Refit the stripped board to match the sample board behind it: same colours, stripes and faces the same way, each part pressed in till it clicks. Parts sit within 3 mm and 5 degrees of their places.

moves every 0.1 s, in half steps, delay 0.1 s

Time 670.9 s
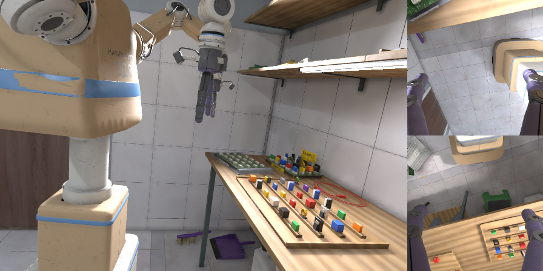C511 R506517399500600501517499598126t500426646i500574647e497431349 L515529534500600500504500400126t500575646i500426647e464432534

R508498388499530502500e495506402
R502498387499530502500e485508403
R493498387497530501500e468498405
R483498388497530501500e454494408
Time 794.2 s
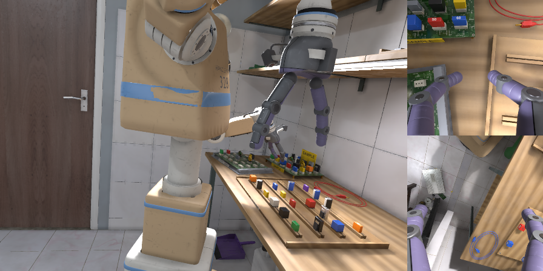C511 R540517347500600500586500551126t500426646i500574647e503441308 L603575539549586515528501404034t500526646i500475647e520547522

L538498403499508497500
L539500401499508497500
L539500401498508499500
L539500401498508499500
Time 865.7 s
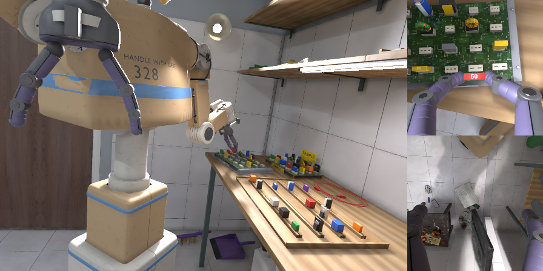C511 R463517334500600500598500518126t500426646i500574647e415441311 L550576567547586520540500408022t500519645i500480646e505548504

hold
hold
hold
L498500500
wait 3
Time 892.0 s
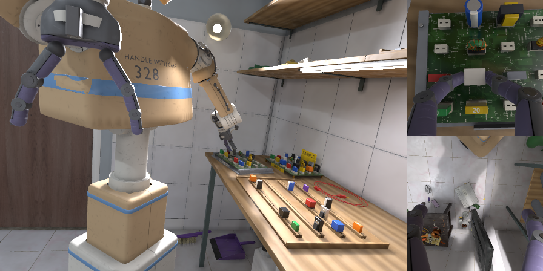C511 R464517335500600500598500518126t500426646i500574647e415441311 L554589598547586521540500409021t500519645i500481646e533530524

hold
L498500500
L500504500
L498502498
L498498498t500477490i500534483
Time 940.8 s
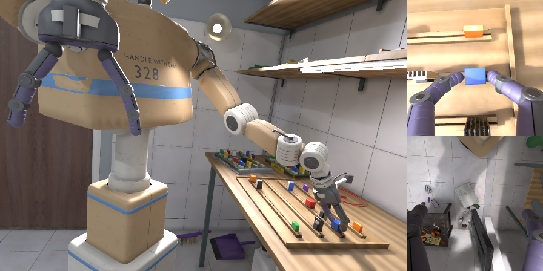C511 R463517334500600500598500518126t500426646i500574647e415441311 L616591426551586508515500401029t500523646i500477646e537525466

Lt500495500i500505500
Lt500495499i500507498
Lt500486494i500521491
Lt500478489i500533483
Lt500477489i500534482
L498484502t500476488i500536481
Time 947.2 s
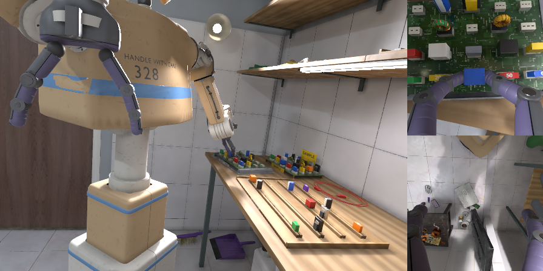C511 R464517334500600500598500518126t500426646i500574647e415441311 L550585581548586520540500408021t500518645i500481646e525541506

L498516500
L498516500
L500518500
L502518502
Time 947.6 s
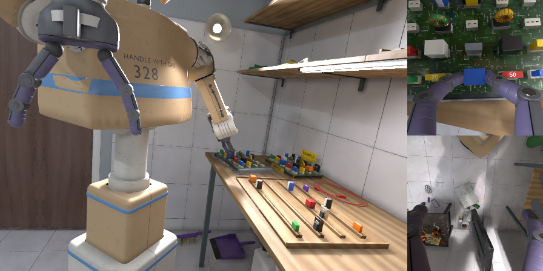C511 R463517334500600500598500518126t500426646i500574647e415441311 L550588581548585521540500408021t500518645i500481646e529539506

L502518502
hold
hold
L498502500
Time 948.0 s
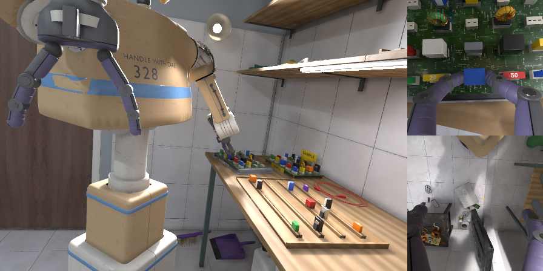C511 R463517334500600500598500518126t500426646i500574647e415441311 L550589581548585521540501408021t500518645i500481646e530538506

R500496504 L498496500
L498496500
hold
hold
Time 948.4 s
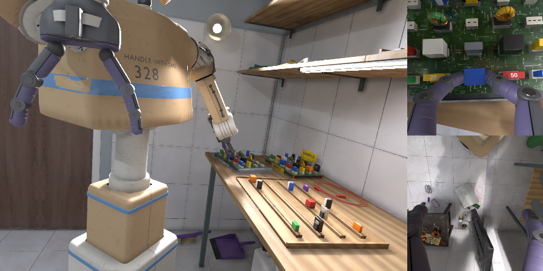C511 R464517335500600500598500518126t500426646i500574647e415441311 L550589581547586521540500408021t500519645i500481646e529539506

Lt500482492i500528487
Lt500494498i500510497
Lt500501500i500499500
Lt500503500i500497500
Lt500504500i500496500
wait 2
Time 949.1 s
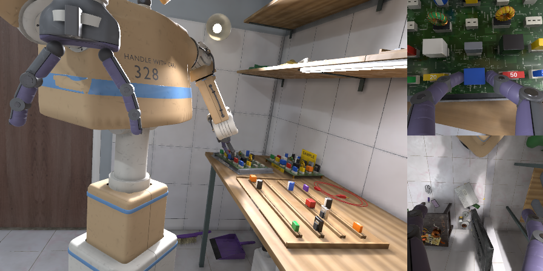C511 R464517334500600500598500518126t500426646i500574647e415441311 L550589581547586521540500408028t500522646i500477646e529539506

Lt500502500
L498496500i500499500
L498486502t500502500
L498472500
L500452498
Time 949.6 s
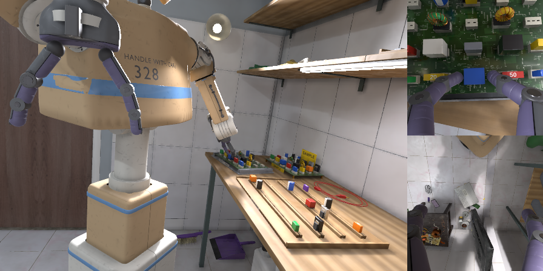C511 R464517334500600500598500518126t500426646i500574647e415441311 L550588581547586521540500408033t500525646i500475646e528539506

L506440492
L522448478500502498500
L537466459500504498500
L555482441498506498500
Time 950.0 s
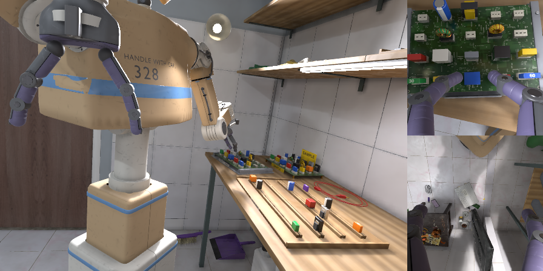C511 R463517334500600500598500518126t500426646i500574647e415441311 L552578579547586521540501408034t500526646i500475646e518544507

L565490429498508498500
L566494421500510498500
L562494417500510498500
L556494411500510498500
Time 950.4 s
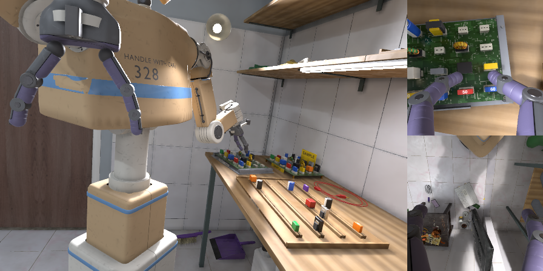C511 R464517334500600500598500518126t500426646i500574647e416441311 L565576564548586518535500406034t500526646i500475646e513546500

L548496405500510498500
L538498403498508498500e456508495
L528498397498508498500e448508507
L514500398498510498500e442506515
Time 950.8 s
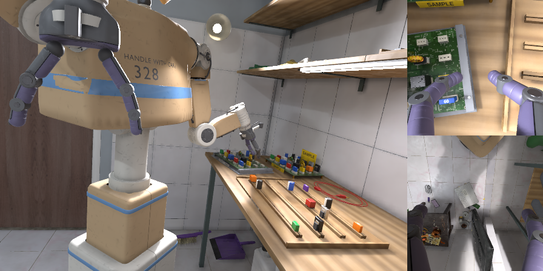C511 R463517334500600500598500518126t500426646i500574647e415441311 L576575544549586516529501404034t500526646i500475646e505548496

L506502396500510498500e439502529
L494502396498510498500e439496557
L486502394498510498500e450486593
L480502396498510498500e479468630
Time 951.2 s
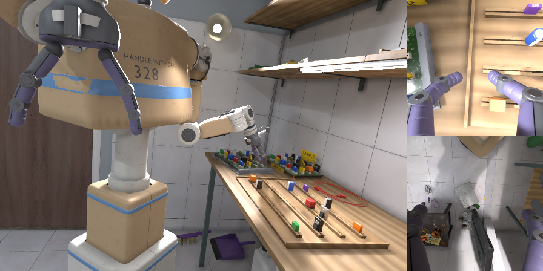C511 R463517334500600500598500518126t500426646i500574647e415441311 L577576522550586513524501403034t500526646i500475646e491549505

L474502398498510500500e525446652
L472504411496510500500e567432635
L472502425496508500500e586436594
L479498448e567456549
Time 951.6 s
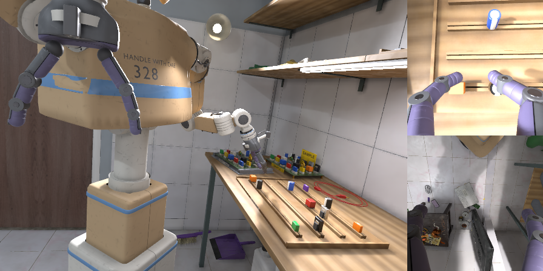C511 R463517334500600500598500518126t500426646i500574647e415441311 L573578502551585510518501402034t500526646i500475646e496537536

L485496468498504502500e540476519
L492494482e514496502
L496494492e500504496
Le494504496
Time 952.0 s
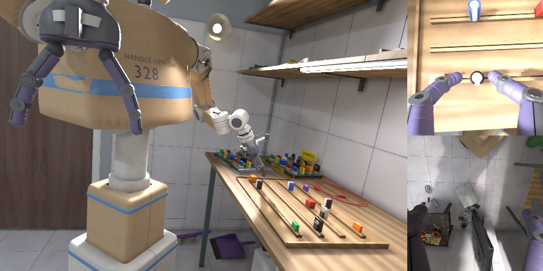C511 R464517334500600500598500518126t500426646i500574647e415441311 L570579494551586508515501401034t500526646i500475646e507530544

hold
L500498502
L500508502t500495499i500507498
L500520502t500500501i500500501
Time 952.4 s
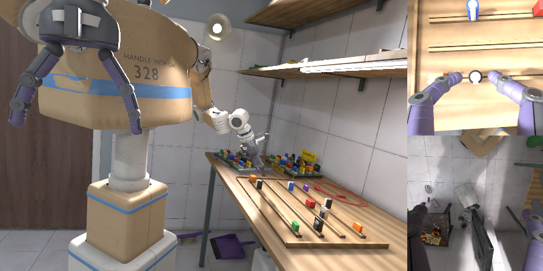C511 R463517334500600500598500518126t500426646i500574647e415441311 L570579494551586508515500401034t500526646i500475646e506531543

L500532500t500494499i500510498
L500542500t500501501i500498501
L498536500
L498524502
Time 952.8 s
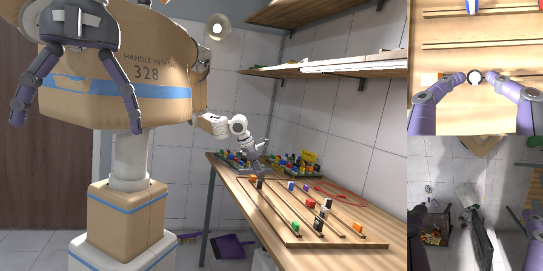C511 R463517334500600500598500518126t500426646i500574647e415441311 L570586494550586508515500401024t500522645i500481645e497538536

L500510504
hold
L498500502
Lt500494500i500504500
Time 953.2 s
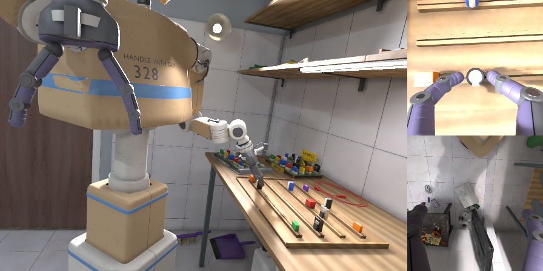C511 R463517334500600500598500518126t500426646i500574647e415441311 L570589494551586508515500401031t500524646i500477646e491541531

L498498502
Li500505500
Lt500495500i500505500
Lt500495498i500506498
